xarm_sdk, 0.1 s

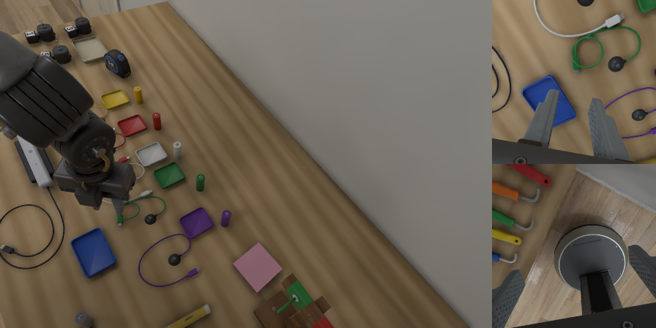R 456 26 1055, 0 0 -100, 0 -100 0, 110. L 237 579 907, 0 -1 -100, 99 16 0, 32. Camera 479 350 1487, -3 58 -82, 96 25 15
right.set_servo_cartesian([456.1, 25.8, 1054.9, 180.0, 0.0, 0.1])
right.set_gripper_position(850)
left.set_servo_cartesian([236.5, 579.5, 906.9, -180.0, 0.5, 98.9])
left.set_gripper_position(250)

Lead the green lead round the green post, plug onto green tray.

right.set_servo_cartesian([456.4, 25.8, 1054.9, 179.9, 0.0, 0.0])
left.set_servo_cartesian([220.6, 588.7, 875.6, -180.1, 0.1, 92.9])
